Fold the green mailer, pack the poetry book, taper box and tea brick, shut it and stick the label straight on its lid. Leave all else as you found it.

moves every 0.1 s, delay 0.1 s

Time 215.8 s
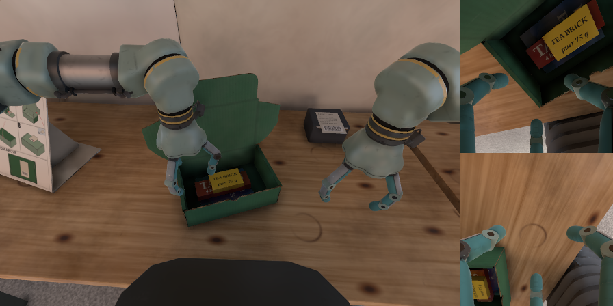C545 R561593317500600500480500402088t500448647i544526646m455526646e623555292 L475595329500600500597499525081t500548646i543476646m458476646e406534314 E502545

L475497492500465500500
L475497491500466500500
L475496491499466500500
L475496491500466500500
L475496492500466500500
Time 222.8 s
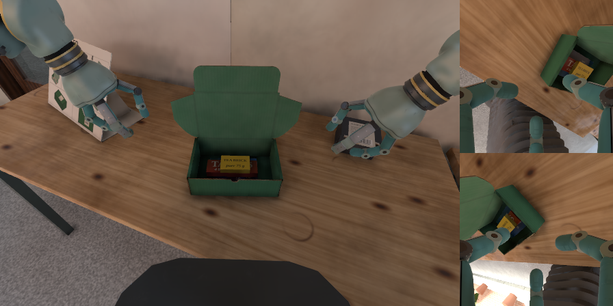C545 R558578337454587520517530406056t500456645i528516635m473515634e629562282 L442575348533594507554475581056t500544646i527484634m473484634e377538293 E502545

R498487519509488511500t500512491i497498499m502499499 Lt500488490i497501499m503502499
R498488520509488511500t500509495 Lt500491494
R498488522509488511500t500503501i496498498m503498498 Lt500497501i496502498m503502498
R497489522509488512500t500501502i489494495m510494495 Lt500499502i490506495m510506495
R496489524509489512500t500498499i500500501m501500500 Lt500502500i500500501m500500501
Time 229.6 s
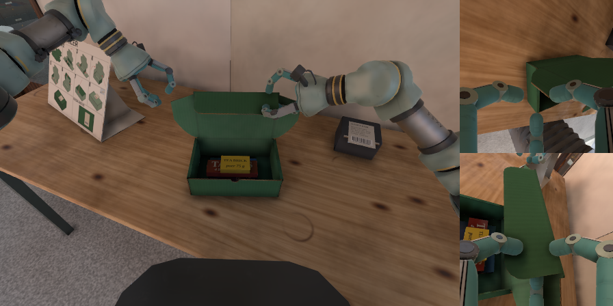C545 R523573371423544546548493587037t500473634i522513633m477514633e611579298 L453578381550587498576458549036t500527633i522487633m478487633e405539315 E502545

R501489500474514516500
R501491500473514516500t500500499e491504506
R500492500473513516500t500501499
R500493500473513516500
R501493500474513516500t500502499
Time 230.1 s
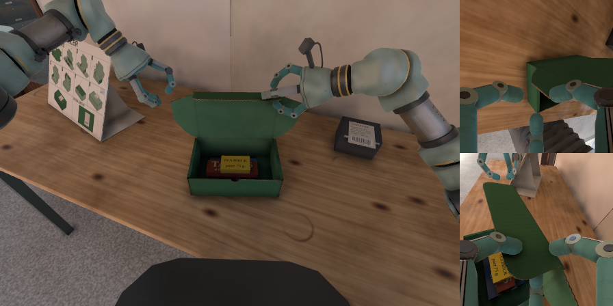C545 R524569371422545544561539569038t500472633i522513633m477513633e609579299 L453578381550587498576457549036t500527633i522487633m478487633e405539315 E502545

R502492499474512515500
R508490496475512514500
R525483488481509510500
R542479481486507504500
R547485485485506498500
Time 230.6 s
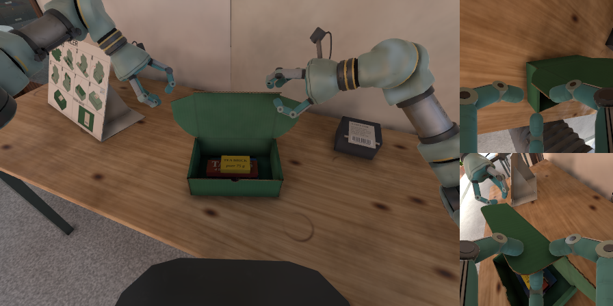C545 R526566370420544541559572536036t500474633i522513633m477513633e609579299 L453578381550587498576457549036t500527633i522487633m478487633e405539315 E502545

R539497495478508493500 L501498498
R526510507472510491500
R518515514470511490500
R514518516470511490500
R514518516470512490500
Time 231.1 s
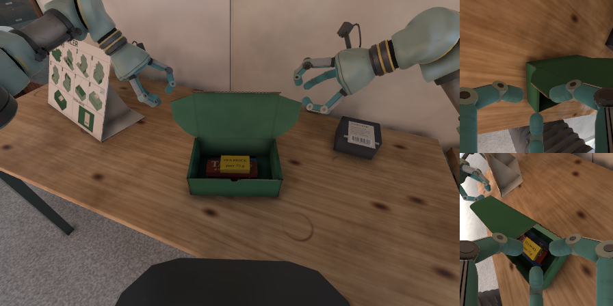C545 R542566369430562534567574504036t500474633i522513633m477513633e614567298 L453578381550587498576458549036t500527633i522487633m478487633e405539315 E502545

R515518515470512490500
R515518515470512490500
R514519516470511490500
R513518515472511490500
R509512510480508493500
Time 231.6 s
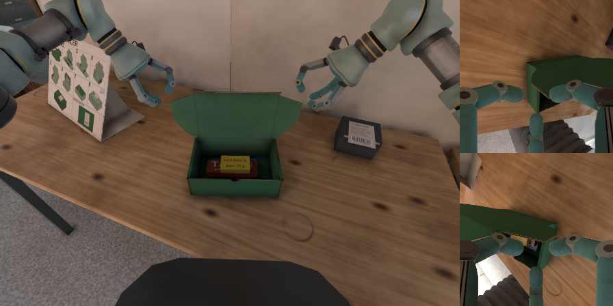C545 R549575376444582511574555461036t500474633i522513633m477513633e604553308 L453578381550587498576458549036t500527633i522487633m478487633e405539315 E502545

hold
hold
hold
hold
R489509496503500500500 L513509495502500500500
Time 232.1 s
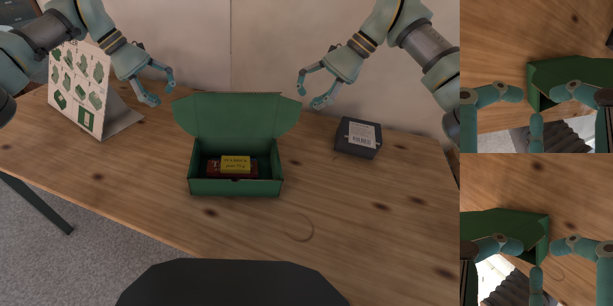C545 R552578378450587499574542448036t500474633i522513633m477513633e596547312 L453578381550587498576457549036t500527633i522487633m478487633e405539315 E502545

R478518494505500500500 L525519491505500499500
R468526494505500500500 L535527491
R466526496502501500500e489529505 L535525494502498499500
R470522499498506500500 L531521497497493500500
R476518500493513501500 L525517499493487500500
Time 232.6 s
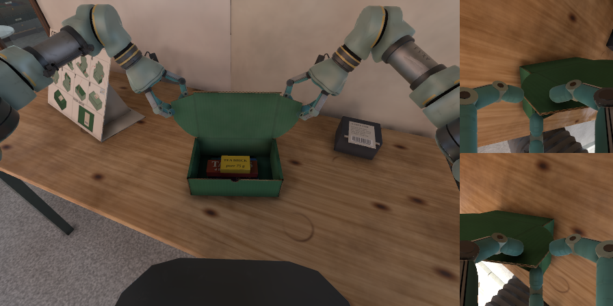C545 R543586377450587504574545450036t500474633i522513633m477513633e597555312 L463586379550586501576455547036t500527633i522487633m478487633e403545315 E502545

R486509501489520501500 L515510500489480500500
R492503500486525501500 L508502500486475499500
R497498500485527501500 L503498499485472499500
R498497499485529502500 L501497499484471499500
R499498497486529503500 L500498497486471498500
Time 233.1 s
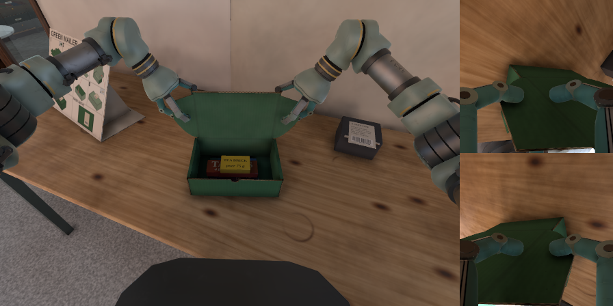C545 R536591378450587504556535425036t500474633i523513633m477513633e593560313 L470590380550586502558464573036t500527633i522487633m478487633e406548316 E502545

R501498495489530504500 L499498495489470496500
R502498493491531505500 L498498493491469495500
R502498491493532506500 L498498491493469495500
R500498490493532506500e510525490 L499498491493469494500i500499500
R500498490494532507500e508527490 L500498490493468494500m500501499
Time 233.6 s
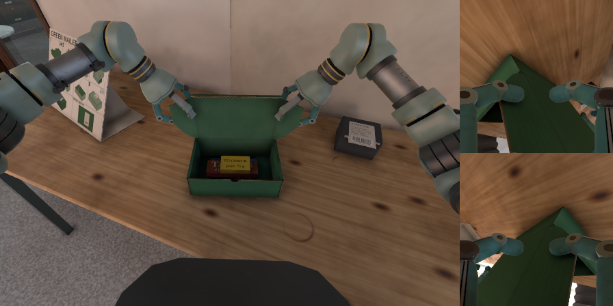C545 R537590377449585513514523404037t500474633i523512633m477513633e597566310 L469590378552585511517477596037t500527633i523488633m477486633e400551313 E502545

R498498491494531507500i498501500m501499499 L501498490494468493500
R498499491495532508500 L502499490494468493500i498497500
R496499490496532508500m501498499 L504498490495468492500m501502499
R495499490496532508500i497502500m501498499 L505499490495468491500i497497499m501502499
R494499491497532508500i497502500m501498499 L506499491496468491500m501503499
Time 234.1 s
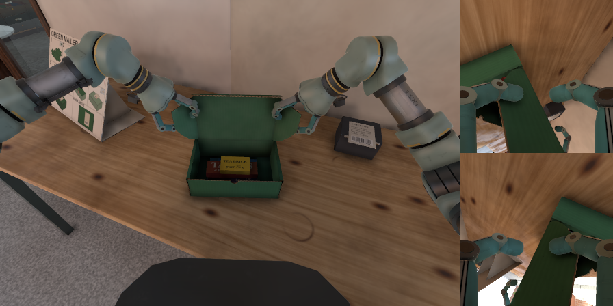C545 R536590374450581530466514407037t500474633i524512633m477514633e601577305 L469590375551581528470486594038t500527633i524488633m477486633e392555308 E502545

R493499492497532509500i497502500 L507499492497468491500
R491499492499532508500e500510496 L509499492498468492500i497499500
R489499493500532508500m500501500e502501498 L511499493500467493500i497499500
R488499494501532507500i498502500m500501500e502492502 L512499493501467493500
R487498494502530507500e499489505 L513499494502469493500m501501499
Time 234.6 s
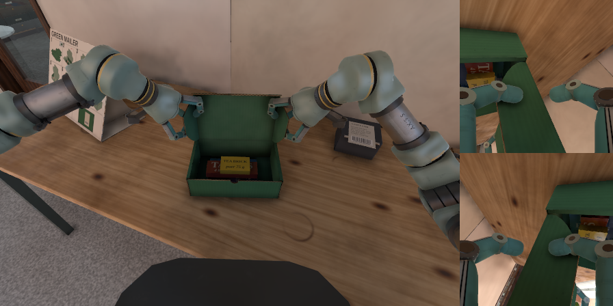C545 R534590371460577550426505432035t500474632i522512633m478512632e602582303 L472590373543577548429496571037t500527633i523487632m477488633e390559306 E502545

R491498496502522505500e498491505 L510498496501478495500m501500500
R494498497i499503500 Lm500499501
hold
Ri499504500 Lm500499500
Li499498500
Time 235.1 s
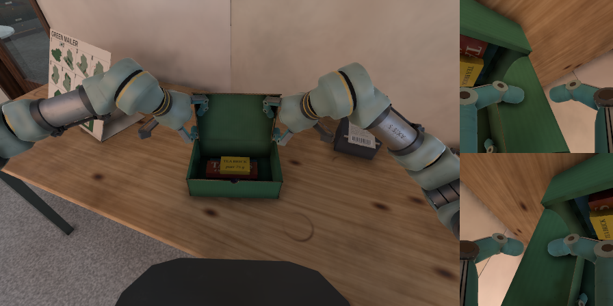C545 R531590370471573562410501456035t500474632i521512632m478513632e602579304 L475589372532574560412500547035t500526633i522487632m478488633e393559309 E502545

R500499499500498499500t500496500i503506500m496502500 L500499499501502501500t500504500i503496500m496498500
R502499500500489496500t500491504i512511507m489506507e507492498 L498499499501511504500t500508504i511491508m489494507
R505499500501478493500t500489507i514512509 L495499500502521507500t500510507i513490509
R507498501502470490500i514511508 L493499501503529509500i513490508
R508499502503468489500t500495504i509507505 L492499502504532510500t500506504i508493504
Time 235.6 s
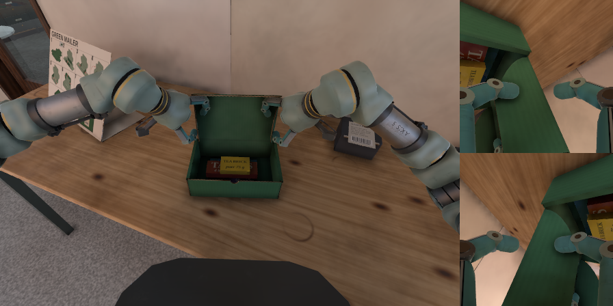C545 R531590371467574559415505447054t500466637i531519638m470518638e604577303 L475590372535574557417496556053t500534637i530482638m469483638e392559308 E502545

R507498502504468488500t500497502i505504502 L493498502505532511500t500502501
R507499502506468488500t500499500i501501501 L494498502507532512500t500500499
R506498501508468488500t500501499i499499500 L495498501509531512500i500499500
R506499500509469488500i497498499 L495499501510531512500i498501499
R505498501510469488500i496496498 L495499501510531512500i497502498
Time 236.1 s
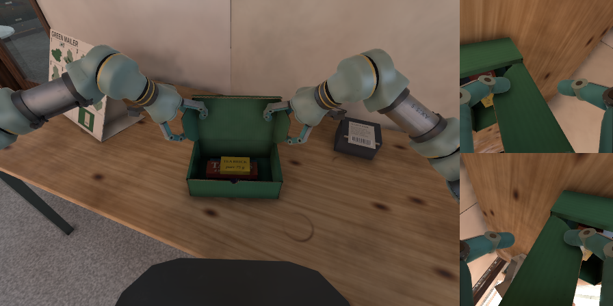C545 R534590371456578545452521415066t500462640i539525642m467519639e608572302 L472590373546577543454479586064t500538640i538476642m467481639e389556306 E502545

R505498500510470488500i495496498 L495498501511531511500i496504498
R507496497510471489500i496496498 L493496497510529511500
R510493491508474490500 L489493492509526510500
R517486480506482493500 L482486481506517507500i499501499
R523481471502491498500 L476481472503509502500
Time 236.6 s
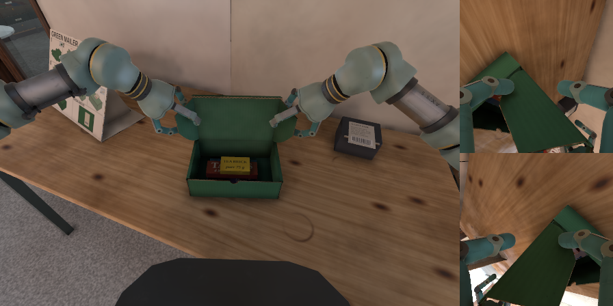C545 R536589370451580535497539408060t500462639i533519640m467519639e611567301 L469589372550580533500462592060t500538639i534480640m467481639e388553305 E502545

R526483475497496508500 L473484476497504492500
R524490487491497518500 L475490488491503482500
R521500503488496526500 L479501505486504474500
R517507515486496530500 L484507515484504471500
R514510519486496532500 L487510520484505470500
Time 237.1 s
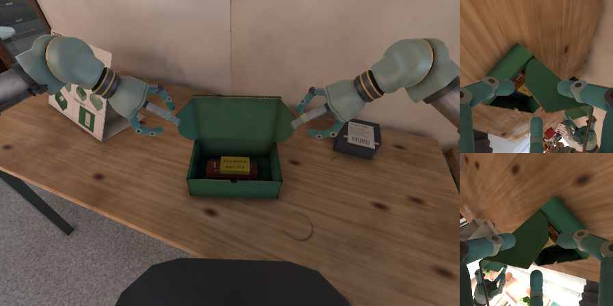C545 R546584364438574526502534406060t500462639i533519639m467519639e619568295 L460584366564573524504466594060t500538639i533481639m467481640e379555298 E502545

R512510519485496532500 L489509519484505470500
R512509517486496531500 L489509518485505469500
R509509517487496530500 L492509517485504470500
R498508514489496526500 L503508514488503474500
R487506511491497520500m501499500 L514506511491502481500
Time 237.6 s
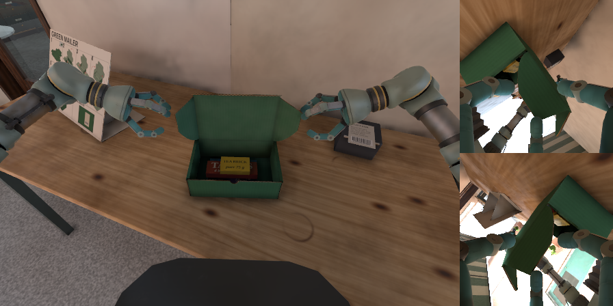C545 R551588371409541508497512401060t500462639i533519639m467520639e612577297 L455588373591541504501489599060t500538639i533481639m467481640e386569302 E502545

R485503506 L516502505495501489500
hold
R497499498500500501500 L503498498
L501499498500500500500
hold
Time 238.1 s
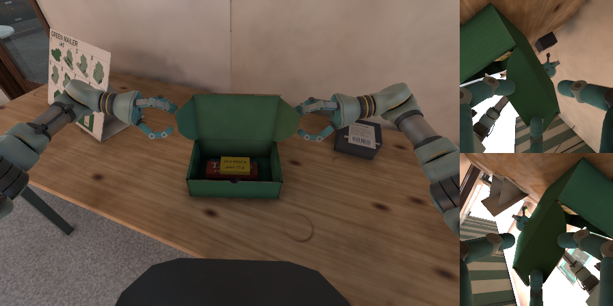C545 R547589374403524503498504400060t500462639i533519639m467519639e605580301 L459589376597524499502497600060t500538639i533481639m467481640e393574306 E502545

hold
hold
L500498498
L500497497
hold
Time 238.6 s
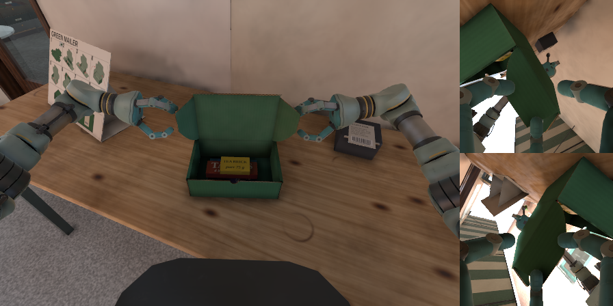C545 R546589374403524502498504400060t500462639i533519639m468519639e605581302 L459589376597524499502497600060t500538639i533481639m467481640e394574306 E502545

hold
hold
R492498496499501500500 L509499497499501500500
R483498494498501500500 L518499495
R477498491498501500500 L525499492
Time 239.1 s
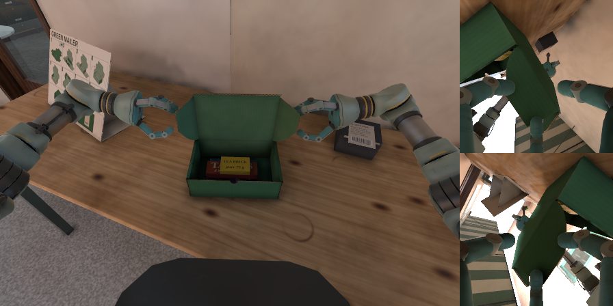C545 R545589374403524503498503400060t500462639i533519639m467519639e605581301 L460589376597524499502498600060t500538639i533481639m467481640e394574306 E502545

R477498491 L524498491
R478498491 L522497491
R479497493 L522497491500500500500
R485497495m499501500 L523497493
R491498497m498501501 L524496495
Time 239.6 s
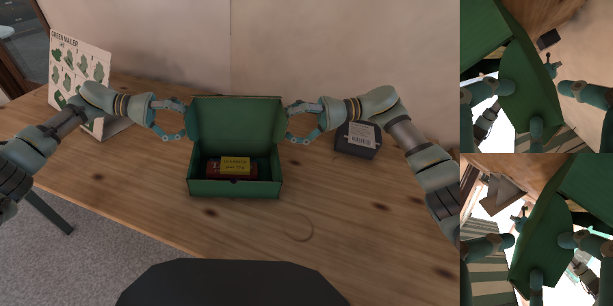C545 R536589371403524503497502400059t500462639i533519639m469518639e605585300 L470589373597524498503498600059t500538639i533481639m468482639e394576306 E502545

L523496496m499499501
L522495495m498498501
Rm496501502 L516496495m496498502
Rm496502502
Lm496499502
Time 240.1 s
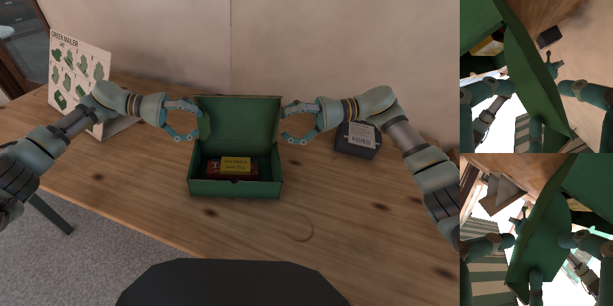C545 R535589371403524503497502400059t500462639i533519639m468517639e604586300 L479588372597524498503498600059t500538639i533481639m469481639e396577307 E502545

Lm496500501
Rm496503501 L500499499
hold
Lt500499499i497502496m502502497
L505498497501501500500t500495494i495503494m505503494
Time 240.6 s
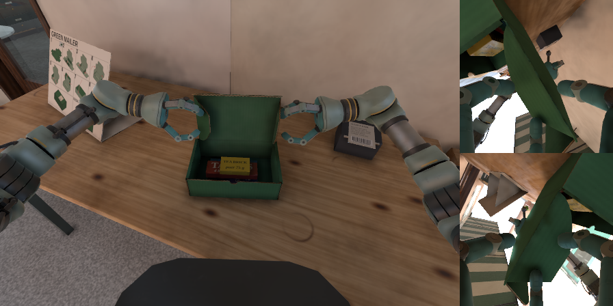C545 R535589371403524503497502400060t500462639i533519639m467519639e604586300 L479588372597524498503498600060t500538639i533481639m466480640e396577307 E502545

L509498496i495503494m505504494
L512498496502501500500i496503497m505504496
Rm497502502 L512499497i496502499m505503498
L511499499t500501503i496503500m504503500
L510499500t500504505i495503500m504503500
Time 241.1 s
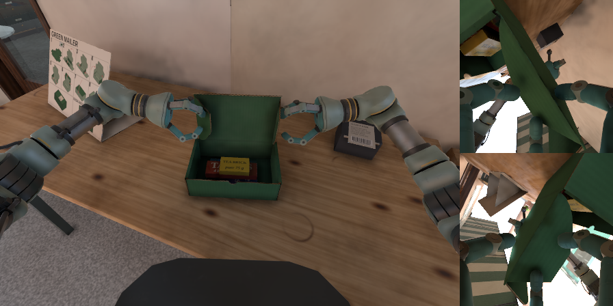C545 R535589371403524503497502400060t500462639i533519639m467519640e604586300 L482588371597524497504496600046t500533633i526485633m474484632e397578307 E502545

L509499501i495503500m504503501
L507499501i495502500m504503500
L505499501i495502500m504503500
Rm497501501 L504499502i495503500m504503500
L503499502i496503500m504503500
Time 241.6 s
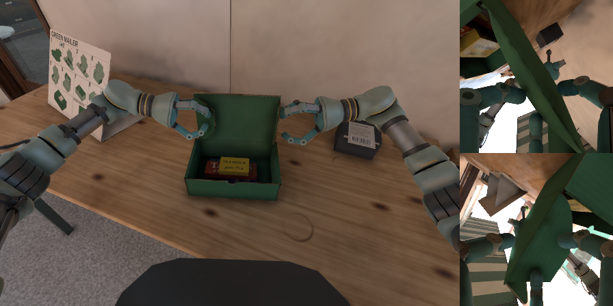C545 R535589371403524503497502400060t500462639i533519639m467519640e604586300 L486588372597524497504496600039t500537638i518489633m480488632e399578309 E502545

Rm498501500 L503499502i495503500m504503500
L502499501i495503500m504503500
L501498501m504503500
Li495503499m504503500
L500498500i495503499m504503500
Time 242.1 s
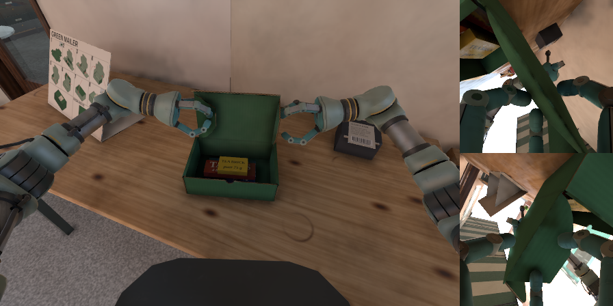C545 R535589371403524503497502400060t500462639i533519639m466519640e604586300 L487588373597524497504496600030t500537638i512492633m486491633e401578309 E502545

Li495503499m504503500
Li496503500m504503500
Rm499501500 Li496503500m504503500
Li496503500m504503500
Lm505503500
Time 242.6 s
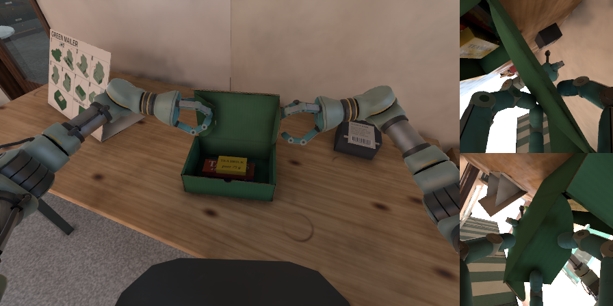C545 R535589371403524503497502400060t500462639i533519639m466519639e604586300 L487588373597524497504496600021t500537638i507495633m491495633e401578310 E502545

Lm505503499
Lt500492495i494504495m506503495
L500499499t500486491i488507490m511506490
Rm500501501 Lt500496497i498500499m502501499
Lt500497498i493502495m508503495
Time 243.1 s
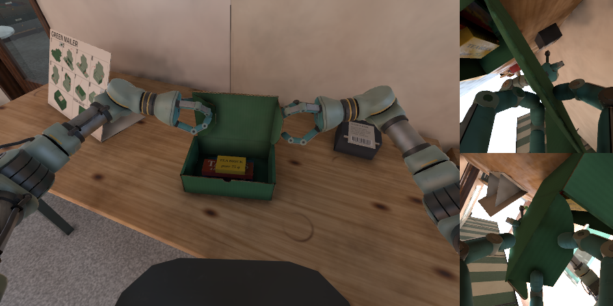C545 R535589371403524503497502400060t500462639i533519639m467520639e604586300 L487588373597524497504496600010t500528633i505500632m494499632e401578310 E502545

Lt500495498i488505491m513505491
Lt500490495i484507485m516507486
Rm499500501 Li484506486
Lt500495498i484505487m515505488
Rm499499500 L500498499t500495498
hold
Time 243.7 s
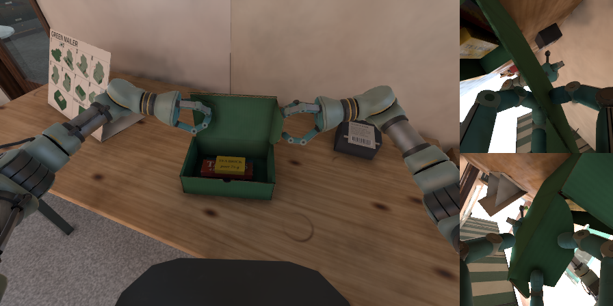C545 R535589371403524503497502400060t500462639i533519639m467519640e604586300 L487588373597524497504496600008t500525631i505501631m495501631e401578310 E502545

hold
Rm500499500
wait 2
R496499495500503500500
R491499491500507500500
R485498490500507500500
R480497494m500501500
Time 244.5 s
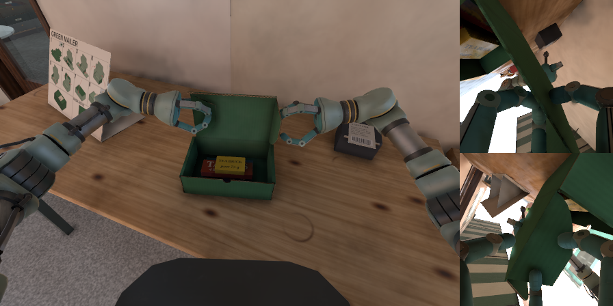C545 R533589369403524507493501400059t500462639i533519639m467517639e605587298 L487588373597524497504496600008t500525631i505501631m495501631e401578310 E502545

R478496498m499502501
R477496499m498503501
R482496498m497503502
Rm496503502
Rm496501502
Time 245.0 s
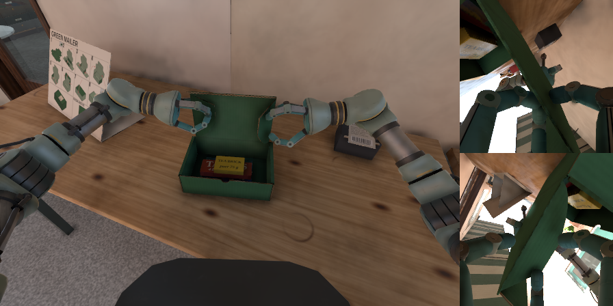C545 R525588369403524509491501400059t500462639i533519639m469519639e604590297 L486588373597524497504496600008t500525631i505501631m495501631e402578310 E502545

Rm496501501
Rm496500501
Rt500501499i498499497m500498498
R495498498500501500500t500505494i495497494m504496494
R491497497500502500500i496497494
R487498498i496498496m505496495
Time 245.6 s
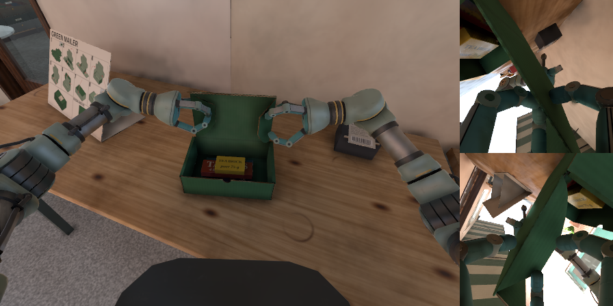C545 R524588368403524510490502400053t500466636i529517635m470518636e604591297 L487588373597524497504496600008t500525631i505501631m495501631e402578310 E502545

R487499499t500500501i496498499m505496498 Lt500495497
R488500500t500496505i496498500
R490500501i496497500m504497500
R492499502i495497500m504497501
R493499503i495497500
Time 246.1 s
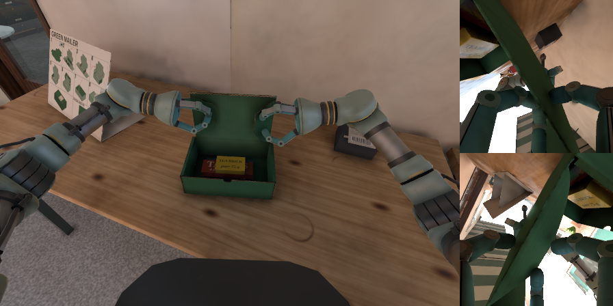C545 R520588369403524511489501401046t500463639i524513633m476515632e602592298 L487588373597524497504496600008t500525631i505502631m495501631e402578310 E502545

R495499503i495497500m504497500
R496499503i495497500m504497500
R497498502i495497500m504497500
R497498502i495497500m504497500
Ri495497500m504497500
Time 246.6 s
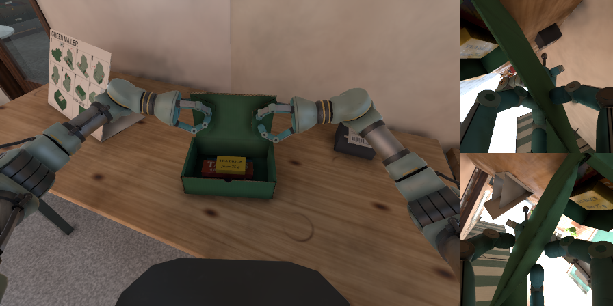C545 R518588370404524511489501401036t500462639i516509633m482512633e600591300 L487588373597524497504496600008t500525631i505502631m495501631e402578310 E502545

R499499501i495497500m504496500
R500499501i500500499m504496500
Rm504497500
Ri502501500m504497500
R500498499m504497500
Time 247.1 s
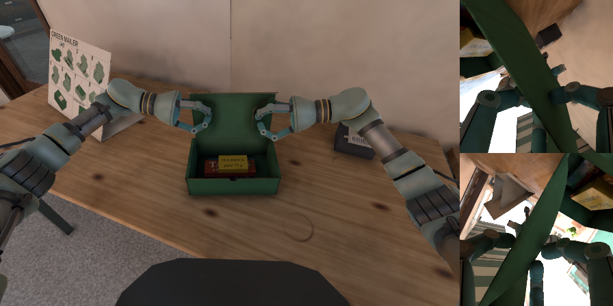C545 R517588371404524511489501401029t500462639i513508632m487508633e599591300 L487588373597524497504496600008t500524630i505502631m495501631e402578310 E502545

Rm505497500
Rm505497499
Rm505496499
Rm505496499
Rt500504498i498499499m501498498
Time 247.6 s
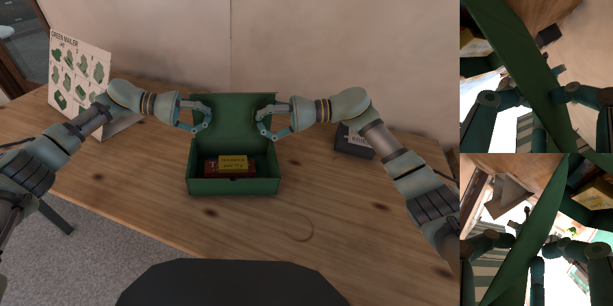C545 R517588371404524511489501401025t500462639i514508633m493505633e599591301 L487588373597524497504496600008t500524630i505502631m495501631e402578310 E502545

Rt500512492i491495495m506495494
R500499499t500516489i487492490m510493489
Rt500515491i488493491m510492491
Rt500509494m510494492
Rt500506497i489497493m511495492
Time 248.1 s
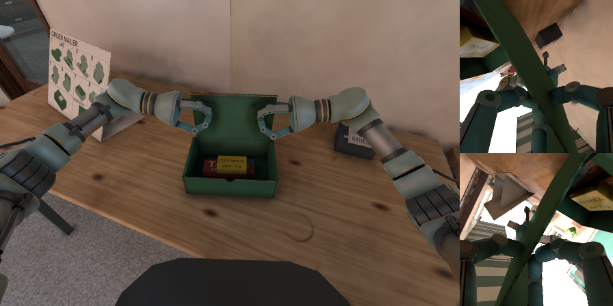C545 R517588371404524511489501401008t500476631i509501629m497500628e599591301 L487588373597524497504496600008t500525631i505502631m495501631e402578310 E502545

R501498499
R502499502501498499500t500510496i484495491m516493490 L499498501500500500500
R503499505502495499500i483495491 L498498504
R502499505502494500500t500510496i483494490m517493489 L498499504500501500500
R501501503t500511494i482494488m518492487 L499500503
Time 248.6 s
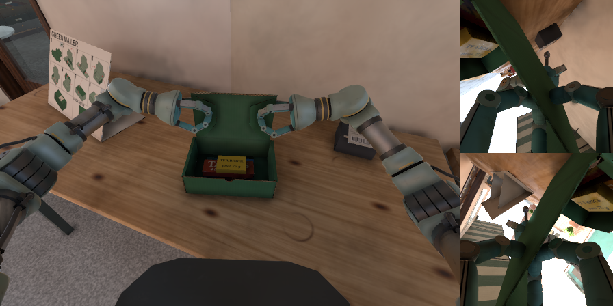C545 R518588373403524508493503400006t500478632i508501631m497499631e598590302 L487588374597524496504497600008t500525631i505502631m495501631e402578311 E502545

R500501499502499500500t500512494i482493487 L499501499502500500500
R500502497503500499500t500512493i481493486 L499501497504500500500
R500502494507500499500 L499502493507499500500
R499503491510500499500 L499502491510500500500
R499504488514501499500 L499503488513499500500
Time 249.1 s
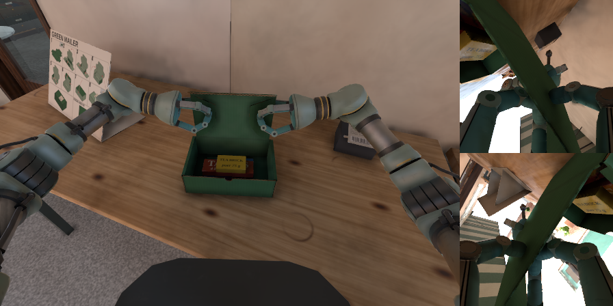C545 R518588372403524506496508400005t500478633i507500633m497499633e597589304 L487588374597524497505491600008t500525631i505502631m494502631e403578311 E502545

R499505486516501499500 L499504487516500499500
R499506485518501499500t500513492m518492484 L499505485518500499500
R499507484520500499500 L499506484520500499500
R499508483521500499500 L499507484521500499500
R499509483522500499500e505521482 L499508484522499499500
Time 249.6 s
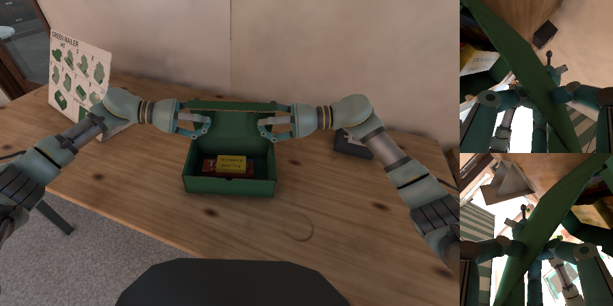C545 R518590367403523513496533406005t500478633i507500633m497499633e601594298 L486590369597523503505467594008t500525631i505502631m494502631e397582305 E502545

R499510484521501499500m518492485 L499508484521500499500
R499510485519501499500 L499508486520500499500m516504488
R499508489514501499500 L499506489514500499500
L500503494508500499500
R500502497503500500500
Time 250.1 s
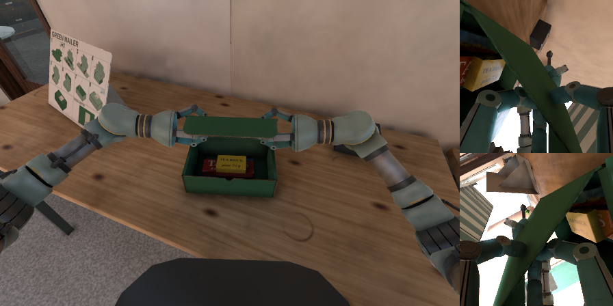C545 R517593362404520519496558418005t500478633i507500633m497499633e604601290 L486593363598520509504442581008t500525631i505502631m494502631e392589299 E502545

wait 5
L500499500
hold
hold
R500499501497502500500t500512493i483494487m517493486
R502498502494502501500t500505497i492497495m508497495
